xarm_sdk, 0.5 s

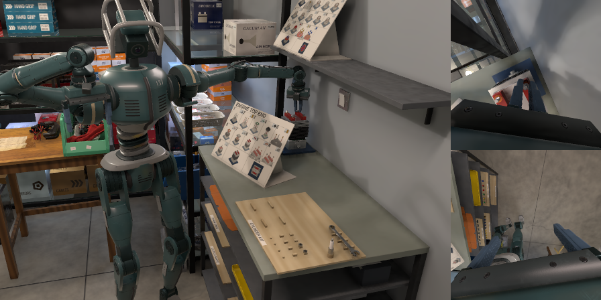R 360 -299 417, 0 0 -100, 0 -100 0, 110. L 117 852 202, -14 23 -96, 85 53 1, 12. Base. Camera 1558 -643 842, -75 53 -40, 58 82 1
right.set_servo_cartesian([359.5, -299.0, 416.9, -179.9, 0.1, 0.0])
right.set_gripper_position(850)
left.set_servo_cartesian([117.0, 852.3, 201.5, 179.5, -15.6, 122.2])
left.set_gripper_position(96)
base.move(0.0, 0.0, 0.0)

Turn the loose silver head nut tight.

right.set_servo_cartesian([359.5, -298.3, 417.6, -180.0, 0.1, 0.0])
left.set_servo_cartesian([115.2, 853.0, 201.5, 179.5, -15.7, 76.5])
left.set_gripper_position(72)
base.move(0.2, 0.0, 0.0)
